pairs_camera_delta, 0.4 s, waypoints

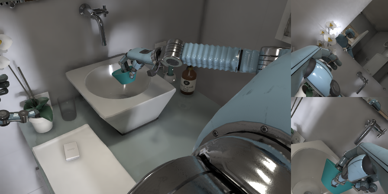R -58 -91 978, -13 70 70, -73 -55 41, 0, tips 19 80 126, 24 97 124, 6 94 121, -9 63 72, -20 61 63. L -273 0 528, 68 -37 64, 72 52 -47, 108, tips 16 -23 126, 25 -155 127, 7 -155 127, -11 -156 122, -28 -156 103. Camera 753, 2 -81 -59

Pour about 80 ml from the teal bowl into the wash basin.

R: position x=+0 y=+2 z=+1 rotation rx=+7.7 ry=-4.7 rz=+6.7 thumb thumb_x=+2 thumb_y=+18 thumb_z=-8 index index_x=-1 index_y=-10 index_z=-4 middle middle_x=+0 middle_y=-9 middle_z=-5 ring ring_x=+0 ring_y=+1 ring_z=+0 little little_x=+1 little_y=+0 little_z=+0 | L: position x=+0 y=+0 z=+0 rotation rx=+0.0 ry=-0.1 rz=+0.0
